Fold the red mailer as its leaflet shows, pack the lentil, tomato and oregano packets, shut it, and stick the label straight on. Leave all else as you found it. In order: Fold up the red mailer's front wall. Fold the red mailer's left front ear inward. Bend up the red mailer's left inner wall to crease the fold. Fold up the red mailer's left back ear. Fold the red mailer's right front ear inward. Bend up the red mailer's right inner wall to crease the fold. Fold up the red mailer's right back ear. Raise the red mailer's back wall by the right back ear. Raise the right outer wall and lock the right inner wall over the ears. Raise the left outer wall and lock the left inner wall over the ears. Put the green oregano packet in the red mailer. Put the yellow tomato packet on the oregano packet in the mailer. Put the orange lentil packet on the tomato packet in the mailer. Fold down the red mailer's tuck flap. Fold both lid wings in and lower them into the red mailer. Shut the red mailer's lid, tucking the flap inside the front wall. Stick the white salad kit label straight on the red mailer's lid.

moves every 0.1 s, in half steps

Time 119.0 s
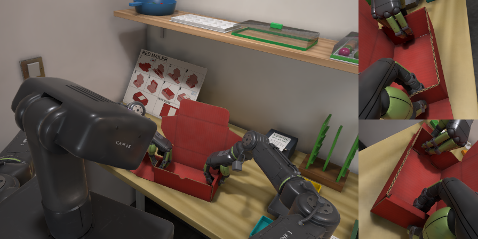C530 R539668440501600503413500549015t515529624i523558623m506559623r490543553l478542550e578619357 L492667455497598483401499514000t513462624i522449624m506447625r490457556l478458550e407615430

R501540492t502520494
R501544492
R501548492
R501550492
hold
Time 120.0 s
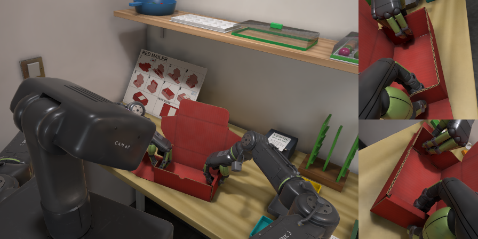C530 R539669440502600503413500549013t515529624i522557623m506558622r490543553l478542551e578619357 L492667455497598483401499514000t513461623i523449625m507446625r490457556l478458550e407615430

R503546492t500504499i500499500m500499500r500500501 Lt504472487i497515493m498513494r500501501l501501502
R503542492t500499500i500501500m500501500r500500501 L502500502t506461477i495521488m498519489
R503534490r500500501 Ll500500501
R505526488r500500501 Lt507461477m499519489r499499499l500499500
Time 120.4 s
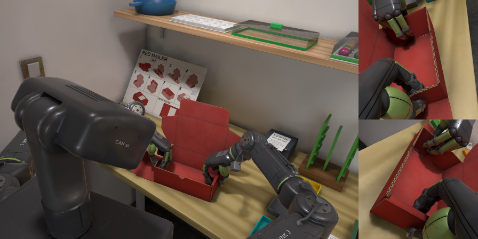C530 R539669441502600502413500548018t514525624i522557623m506558622r490542551l478542551e578619357 L492667455497598483401499514000t512460623i523450624m505447625r490458557l479459551e407615430

R507516489
R507508490t501504499e502500496
R507502490
R505494492t501505499r500501502
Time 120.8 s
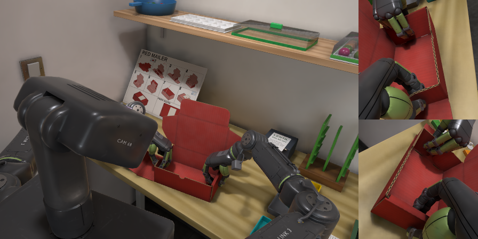C530 R539669440501600501413501549018t514526624i522558623m507559623r490543552l478542551e578618357 L492667455497598483401499514000t512460623i523450624m507447625r489457556l478458551e407614430

R505488492t501505499i500499500r499501502
R502484494t501506500i501504502m500502502r500498514l501497508
R500484498t501509499i501501501m500499501r500497510l501498506
R498488498t501511498i500498500m499496499r500499505l501499502
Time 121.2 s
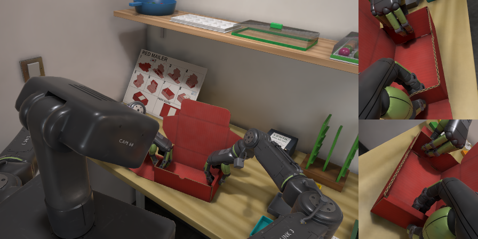C530 R540666439500600500413500549016t515530624i523561625m507561625r490540562l478539557e579617356 L492667455497598483401499514000t512460623i523450624m507447625r489457556l478458551e406614430

R498494498t500506498i500499499m499497498r500501498 L498500498
Rt500505499i500499500m500496499
R498496500t500503499m500499500r500501497l500501498
Rt500502500i500501501r500500499
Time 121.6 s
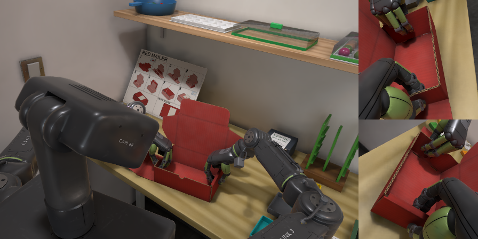C530 R540666439500600500413500549014t515531624i523559624m506559624r490542559l478540554e579617356 L492667455497598483401499514000t512460623i523450624m507447625r489457556l478458551e406614430

Rt499501500r500500501
Rt499504499i500499500m500497499r500499503l501499501
Rt501519494i499492497m500490496r500500502
Rt503534486i498485494m499484492r499500500
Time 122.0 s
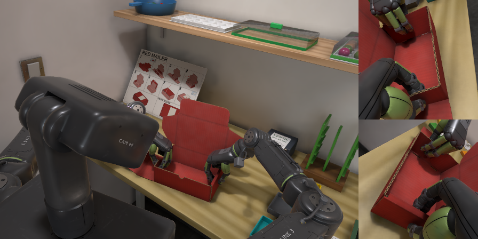C530 R540666439500600500413500549008t515533624i523556623m506556623r490541561l479540555e579617356 L492667455497598483401499514000t512460623i523451624m507447625r489457556l478458551e406614430

Rt505539480i497483492m499482489r500501498l500501498
Ri498488494m499486491r500501498
Rt505537480i498487494m500484491r500501498
Rr500501498l500501498
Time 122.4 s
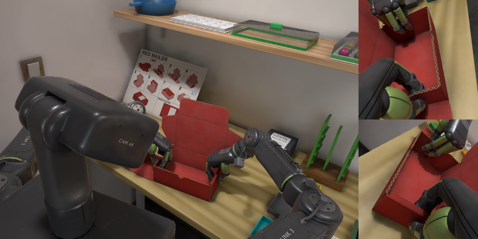C530 R540666439500600500413500549003t514536623i521553622m504554622r490543558l478541553e579617357 L492667455497598483401499514000t512460623i523451624m507447625r489457556l478458551e406614430

Rr500500498
Rm500483490r500500498
hold
Lt509461477
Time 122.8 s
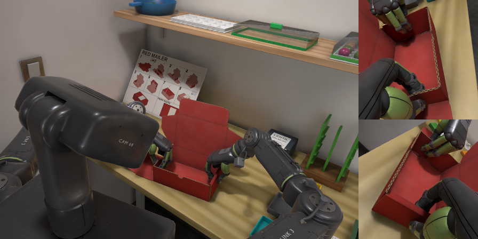C530 R540666439499600500413500549003t514536623i520553623m507554622r490543556l478542551e579617357 L492667455497598483401499514000t512460623i523451624m507447625r489457556l478458551e406614430

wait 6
R498496498
R498494498t504536481
R498494500
R498494500
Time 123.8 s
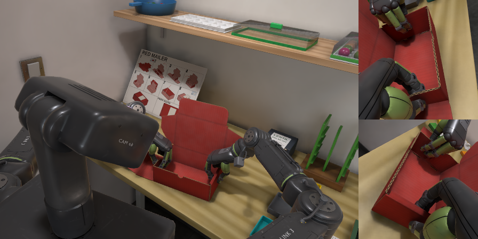C530 R540666439499600500413500549003t514536623i520553623m507554622r490543556l478542551e579617357 L492667456497598483401499514000t512460623i523451624m507447625r489457556l478458551e406614430

R498494498
R498494498
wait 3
Rm497482489
hold
R498496496
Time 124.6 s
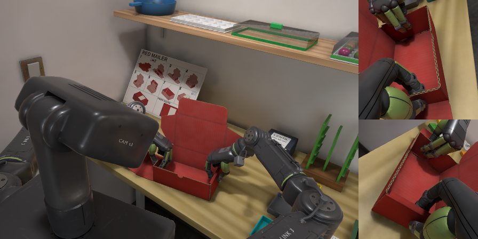C530 R540665439500600500413500549003t514536623i520553623m507554622r490543556l478542551e579617357 L492667456497598483401499514000t512460623i523451624m507447625r489457556l478458551e406614430

R498496494
hold
Lt510461476m497520487
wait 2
R500500498t501529486i500490496m498486492 Lt509467482i496516491m498517490
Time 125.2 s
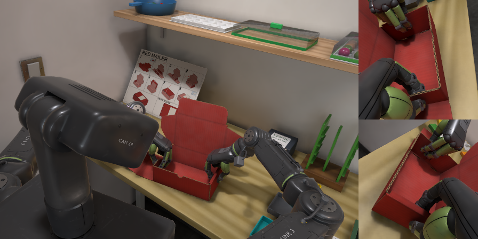C530 R539665439500600500413500549003t514536623i520554623m507554623r490543556l478542551e579617356 L492667456497598483401499514000t512460623i523451624m507447625r489457556l478458551e406614430

R500502498t500524490i501492497m498488494 L498498496t508472486i496514493m498514492
R500506498t500520492i501494498m498490495 Lt508475489i497512494m499513493
R498508498t499518494i501496499 Lt507478491i498511495m499512494
R498512498t499516494i500498500m500490495 L498498498t506480492i497511495m498510495
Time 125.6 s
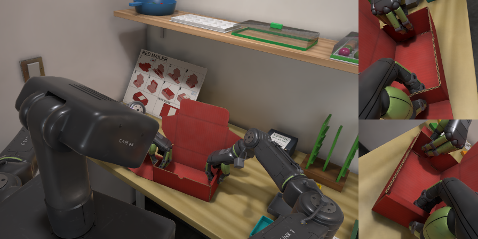C530 R540666439499600500413499549004t514535623i523553623m505554623r490543556l478542551e579617356 L492667455497598483401499514000t514461624i524450624m509447625r489457556l478458551e406614430

R498514498t499515495i500499500m500491496 L498498498t505481492i496510495m497508496
R498520498t499515495m500492496 Lt505481493
R498526500t499514495 Lt505482494i497509496
R498530500t499513496i500499500m500493497 Li499508496m498508496
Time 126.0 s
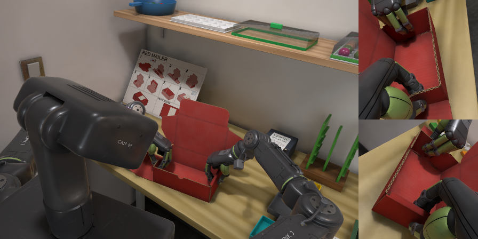C530 R539667439499600501413499549005t513534624i523554624m506554622r490543556l478542551e579618356 L492667455496598483401499514000t513461624i522450624m508447625r489457556l478458551e407614430

R500536498t503516495i499498499m500497500 Lt506483493
R500538498m500498500 Lt506483493
R500540498
Lt506484494
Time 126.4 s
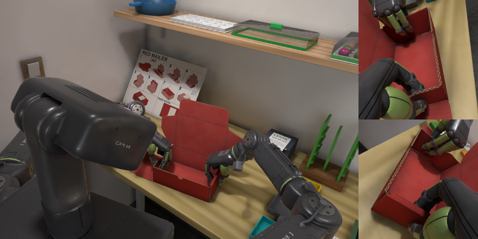C530 R539668439500600503413499549005t514533624i522553623m506553622r490543554l478542551e579619356 L492667455496598483401499514000t513461624i523450624m506446625r489457556l478458551e407614430

Rt503516495
hold
Lt505484494i498508497
R500538496
hold
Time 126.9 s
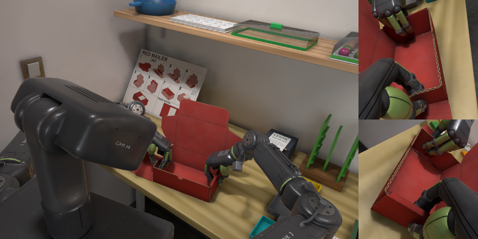C530 R539668440501600503413499549006t514532624i522553623m506553622r490543554l478542551e579619356 L492667455496598483401499514000t513461624i522450625m506446625r489457556l478458551e407614430

hold
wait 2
L502502504
hold
hold
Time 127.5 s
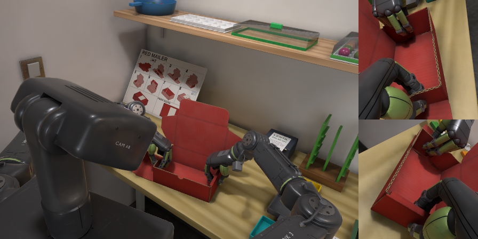C530 R539668440501600503413499549006t514532624i522553623m506553622r490543554l478542551e579619356 L492667455496598482401499514000t513461624i522450625m506446625r489457556l478458551e407615430

hold
R500540496t502519494m500497499
R500542496
R500546496i500498499
R500550496
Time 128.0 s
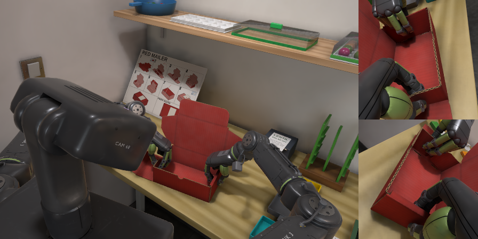C530 R539668440501600504413499549005t514532624i522552623m506553622r490543554l478542551e579619356 L492667455496598483401499514000t513461624i522450625m506446625r489457556l478458551e407615430

hold
R500552496492500503500
L502502504
hold
hold
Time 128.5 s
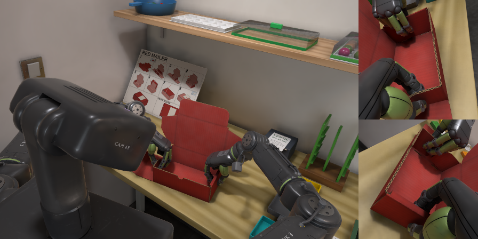C530 R539668440502600504413499549005t515532624i522552622m506552622r490543553l478542551e578619357 L492667455497598483401499514000t513461624i522450625m506446625r489457556l478458551e407615430

R502548494t501510497i500499500m500499499r500500501 Lt505474488i498513493m499513493
R502544494t500501500i500501500m500500501 Lt508462478i496520489m498519489
R502538494t500498500i500502500m500502500 Lt508460476i495520488m498520488
R503530492t500497499i500505500m500505500r500500501e498508502 Li492520488
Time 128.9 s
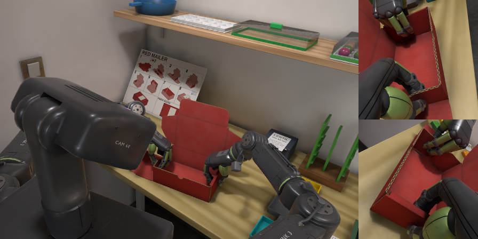C530 R539669440501600503412500548010t514528625i522553622m506553622r491543552l478542551e578619357 L492667455497598482401499514000t512460623i523450624m507447625r489457556l478458551e407615430

R505520492t500499499e500500498
R507512492e500500498
R505504490e500504500
R505498492
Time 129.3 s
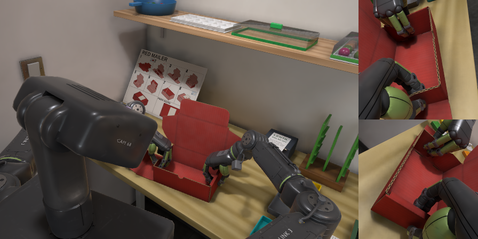C530 R539668440501600501412500548015t514527624i522556622m506557622r491543553l478542551e578618357 L492667456497598482401499514000t512460623i523451624m506447625r489457556l478458551e407614430

R504492494r499500502
R502488494
R500486494t500501500i501502501m500504501r500499502l500499501
R498488496i501504502m500505502r500498505
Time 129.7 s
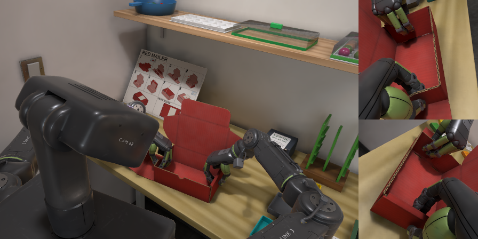C530 R539666439500600500413500549017t514528624i523559623m506560623r490542555l478541552e579617356 L492667456497598482401499514000t512460623i523450624m506447625r489457556l478458551e407614430

Rl500499501
Ri500502501r500500503l501500502
Rr500500501
Rm500499500
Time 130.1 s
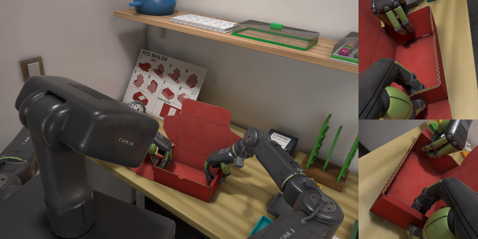C530 R539666439500600500413500549019t514528624i523562625m506563624r490541559l478541553e579617356 L492667456497598482401499514000t512460623i523450624m506447625r489457556l478458551e407614430

Ri500499500l500499501
Rt501504501i500502501m500497501r500499507l501498506
Rm500502501
Rt501500500i500501500m500501500
Rt502515495i499492497m500494497r500500501l500501500
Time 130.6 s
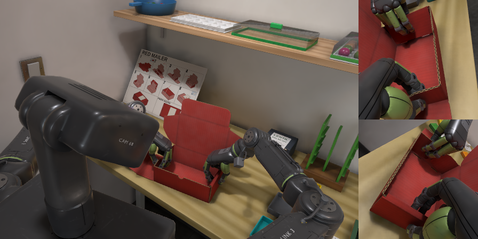C530 R539666439500600500413500549019t515529625i523563625m506563625r490540565l479539559e579617356 L492667456497598482401499514000t512460623i523450624m506447625r489457556l478458551e407614430

Rt503530487i498484494m499484493r500500497l500500498
Rt505540479i497479491m499480489l501500497
Ri498483493m499483491r500500497l501500497
Rt505536481i498484493m499484492r500500497
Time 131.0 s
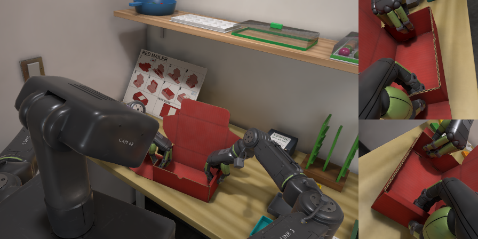C530 R540666439500600500413500549005t515536622i524556623m506556623r490541562l479539556e579617356 L492667456496598482401499514000t512460623i523451624m506447625r489457556l478458551e407614430

Rr500501497l500500498
Rl500500498 Lt511461476i494521488
Rt504534482r500501497l500500498
Rm499485491l500501498
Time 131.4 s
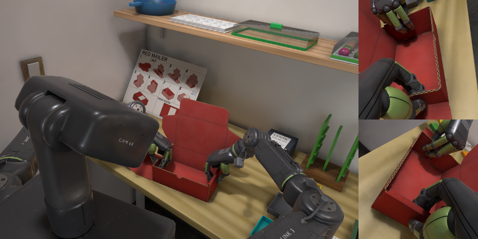C530 R539666439500600500413500549004t516537622i525555623m506556623r490542559l479539554e579617356 L492667456497598482401499514000t511460623i523452624m506447625r489457556l478458551e407614430

hold
Rt504533482r499501498l500501498
hold
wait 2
Rm500484491l500501499
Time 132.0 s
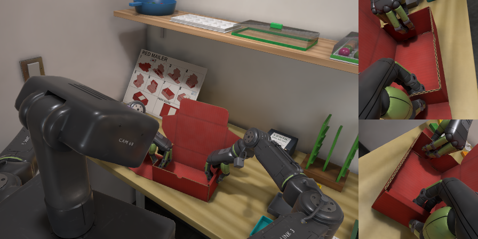C530 R539666439500600500413500549003t515537622i525555623m505556623r490543556l478541551e579617356 L492667456497598482401499514000t511460623i523452624m506447625r489457556l478458551e407614430

hold
R498496498
R498494498
R498492498i495485493m495486492
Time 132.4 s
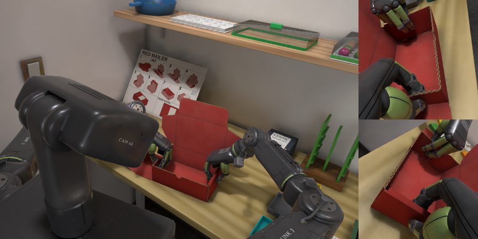C530 R539666439500600500413500549003t517537622i525555623m510556623r490543556l478541551e579617356 L492667456497598482401499514000t511460623i523452624m506446625r489457556l478458551e407614430

hold
R500494498t503533482m498484491
Rm504483490
Lt512460476i495520488m498521487
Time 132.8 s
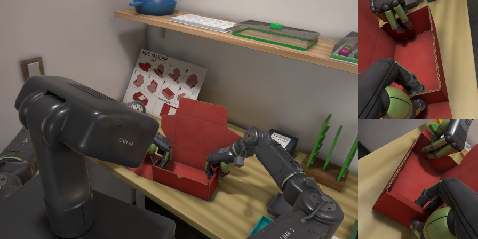C530 R539665439500600500413500549003t514538622i523555623m502556623r490543556l478541551e579616356 L492667456497598482401499514000t511460623i523452624m506447625r489457556l478458551e407614430

hold
hold
R498500498t503526488i498488495m502487493 Lt511466482i496517491m498518490
R498504498t502521491i499490496m502490494 L498498498t510471486i497514492m498515492
R498508498t501518493i499492497m501490495 Lt510474488i497513493m499513493
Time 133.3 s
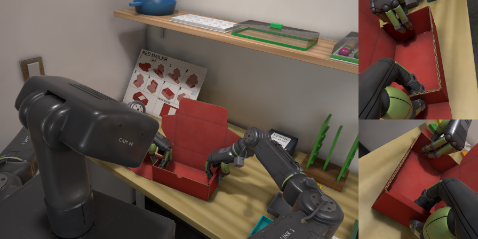C530 R539665439500600500413500549004t515537622i523556624m506556624r490543556l478541551e579617356 L492667456497598482401499514000t512460623i522451624m508447625r489457556l478458551e407614430

R498510498t500515495i499493498m499492496 Lt509477490i498511494m498511494
R498512498t500514495i498494498m499493496 Lt508479491i498510495m496509496
R498518498t500513495i499495498 L498498498t508480492
R500524498t500512495i499496498m500494497 L498498498t508481493
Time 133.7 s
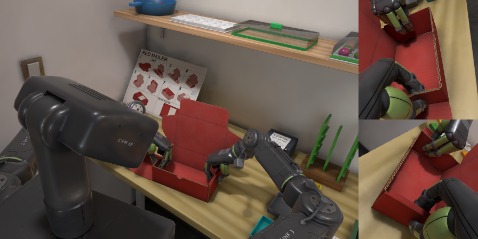C530 R539667439499600501413499549005t515536622i523556624m506556623r490543556l478541551e579618356 L492667456496598483401499514000t512461624i522450624m506446626r489457556l478458551e407614430

R500530498t500511496i500497499m500495498 Lt508482493i499509496
R500534498t502512496m500497499 Li500508497m500510495
R500538496 Lt508482493
R502540496
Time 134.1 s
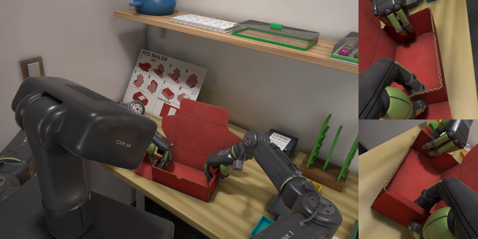C530 R539667440500600502413499549006t515535622i523555624m506556622r490543554l478542550e579618356 L491667456497598483401499514000t513461624i523450624m507446626r489457556l478458551e407614430

R502542496 Lt508483494i497509496m498509496
Rt501513496m500498500 Lm498508496
hold
Li499508497m499509496
Li499507497
Rt501513496
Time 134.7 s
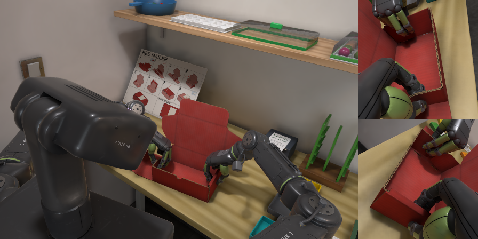C530 R539667440500600503413499549007t515534623i523555624m506556623r490543554l478542550e578618356 L491667455497598483401499514000t513461624i523451625m507447625r489457556l478458551e407614430

Li497508496
Rt501515496i499497499
R502542494t501516495m500497499
R502544494 Li499507497m499508496
R502548494
R502550494
Ri500497499
R502552494
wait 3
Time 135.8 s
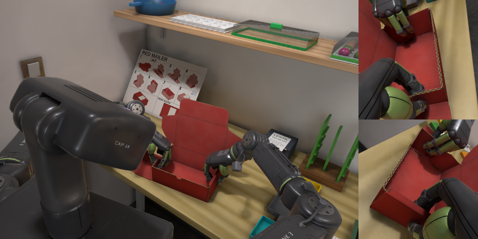C530 R539668440501600504413499549006t516533623i523554623m506555623r490543553l478542550e578619356 L491666455497598483401499514000t513461624i522451624m507447626r489457556l478458551e407614430

R505548492t501508498i500499500m500499500r500500501 L502502502t509472487i497512494m498513493
R505546492t500501500i500501500m500500501 Lt510460477i496519490m498520488
R505538492t500498500i500502500m500502500 L504502504t511459475i497519489m498521486
R505530492t500498500i500503500m500503500r500500501 L504500506t512459475i498518490m500522486
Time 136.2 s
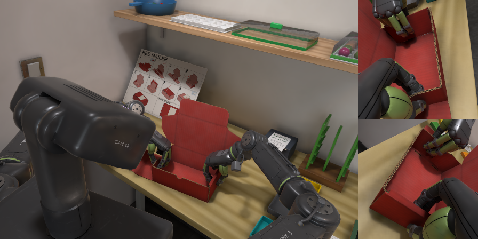C530 R538668440501600503412499548011t515530624i523556623m506556623r490543552l478542550e578619357 L491667456497598482401499514000t512461624i522451624m506447625r489457556l478458551e407614430

R505522492 Li497519489m499520487
R507514490
R507506490t500501499i500501500m500501500
R507500490e502494498
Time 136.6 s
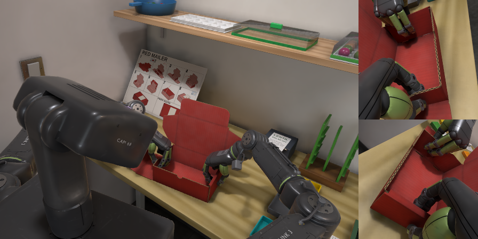C530 R539668440500600501413500548015t515529623i523558624m506559623r490543552l478542550e578619357 L492667457497598482401499514000t513460624i522451624m506447625r489457556l478458551e407614430

R505494492r499500502
R500488494m500500499
R498486496m500499499r500500501
R500486498t501502500i500498499
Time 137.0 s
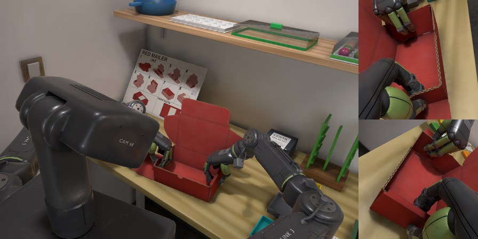C530 R539666439500600500413500549016t515528623i523559624m506559623r490543554l478542551e579617356 L492667456496598482401499514000t513460623i522450624m506447625r489457556l478458551e407614430

R500492498
Rt500502500i500503501m500503502r500498512l501498509
Rt500507499i500501501m500501501r500498510l501498507
Rt500511498i499498500m500498500r500500505l501499503
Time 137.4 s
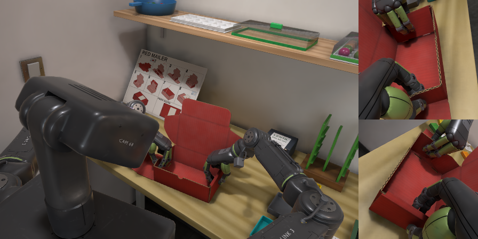C530 R540666439500600500413500549017t516529624i523561625m506561624r490540563l478539557e579617356 L492667456496598482401499514000t513460624i522450624m506447625r489457556l478458551e407614430

Rt500508499r500500497l501501498
Rt500505499i500497499r500500497
Rt500502500i500499500m500499500r500500497l500501498 L498498496
Rt500501500r500501498l500501498 L498496494
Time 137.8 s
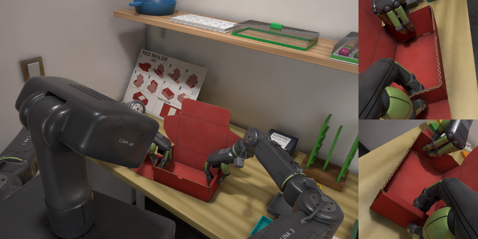C530 R540666439500600500413500549015t515531624i523560625m507560624r490541559l479541554e579617356 L492667456496598482401499514000t513460624i522450624m506447625r489457556l478458551e407614430

Rt500499500i500500501m500500501r500501500l500500499 L498496494
Rr500500502l500499501 Lt509460476
Rr500500503l500499502
Rt500502500r500499503l501499502
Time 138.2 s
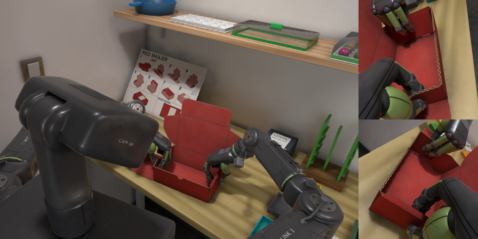C530 R539666439500600500413500549017t515529624i523560626m507561625r490541561l478540555e579617356 L492667456496598482401499514000t513460624i522450624m506447625r489457556l478458551e406614430

Rt501507499i500496499m499495498l501500502
Rt502521494i499489496m499489495
Rt504535485i497482492m499482490r500501498l500501499
Rt505539479i496480490m499481488r500500497l500500498
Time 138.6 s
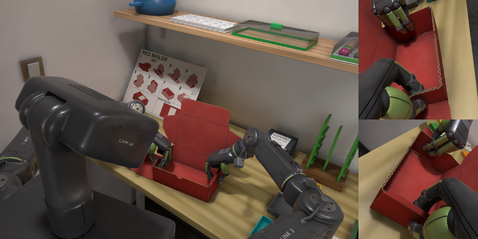C530 R540666439500600500413500549004t515535623i523554623m508554623r490542561l479540556e579617356 L492666456496598482401499514000t512460623i522451624m506447625r489457556l478458551e406614430

Rt505536480i497484492m498485491r500500497l500500498
Rt505536480i498483492m497484491r499501497l500501498
Rr499501497l500501498
Rt505535481l500501498
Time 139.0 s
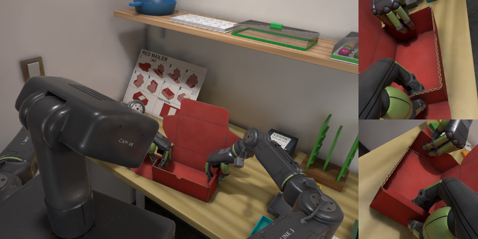C530 R540666439500600500413500549003t517536623i528553623m507554623r490542557l478541553e579617356 L491667456496598482401499514000t512460623i522451624m506447625r489457556l478458551e406614430

Ri493485492r500501498l500501498
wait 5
Rt504537480i492484492
hold
R498496498
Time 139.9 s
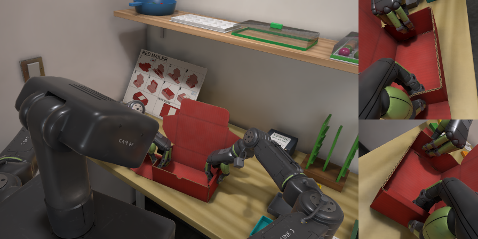C530 R540666439500600500413500549003t515536623i523554624m507554623r490543556l478542551e579617356 L491667456496598482401499514000t512460623i522451624m506447625r489457556l478458551e406614430

R498494498
hold
R498494498
R498494498
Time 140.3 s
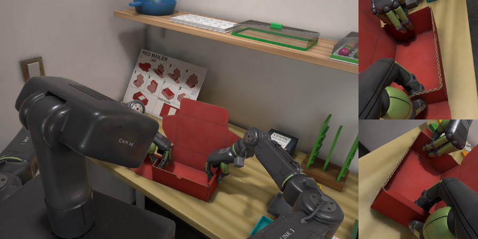C530 R539665439500600500413500549003t515536623i522554624m507554623r490543556l478542551e579617356 L491667456496598482401499514000t512460623i522451624m506447625r489457556l478458551e406614430

R498494498
hold
hold
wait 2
R500498498502500502500t506533483i498484493m498485491
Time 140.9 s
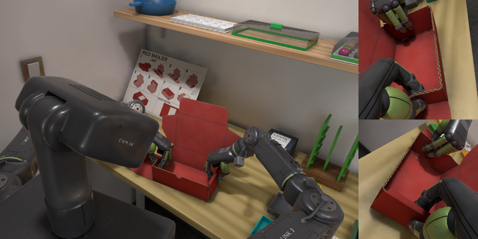C530 R539665439500600500413500549003t515536623i522554624m507554623r490543556l478542551e579616356 L492667456496598482401499514000t512460623i522451624m506447625r489457556l478458551e406614430

R500500498504500506500t505528487i498487494m498487493
R502506496505500510500t504524490i497489495m498489494
R502510494507500513500t502522491i494490496m499490495
R502510496505502508500t504520492i497491496
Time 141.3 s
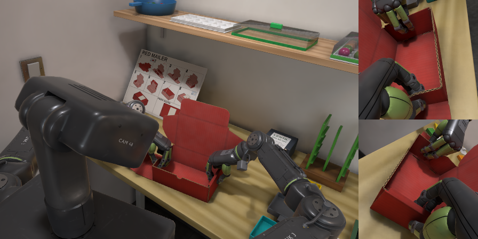C530 R540666439493600504413492548004t515536623i523554624m505555623r490543556l478542551e580619354 L491667456496598482401499514000t512460623i522451624m506447625r489457556l478458551e406614430

R502512496504502506500t503518493i498492496m501491495
R500516496t503517494i499492497
R500522496t503516494i499493497m499492495
R500526496t503516495m499492496
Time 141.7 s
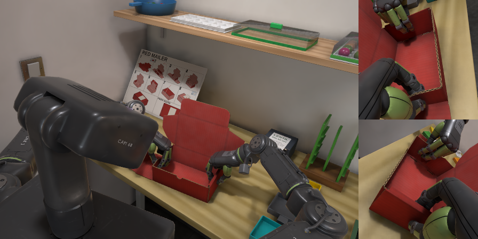C530 R540667439490599506413488549004t515536623i523554624m506555623r490543556l478542551e581621353 L491666456496598482401499514000t512460623i522451624m506447625r489457556l478458551e407614430

R502532496t502517494i499494498m499495498
R502536496
R502542496t502516494
R502546496
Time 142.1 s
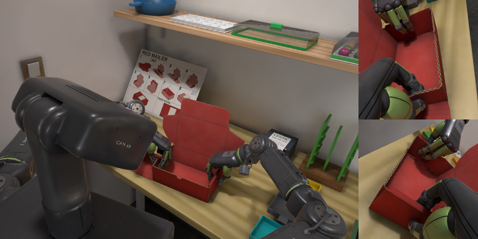C530 R540667439490599508413488548004t515536623i523554624m505555623r490544555l478542551e581621353 L491666456497598483401499514000t512460623i522451624m506447625r489457556l478458551e407614430

R502550494
R502552494494500500500m500495498
R504554494
hold
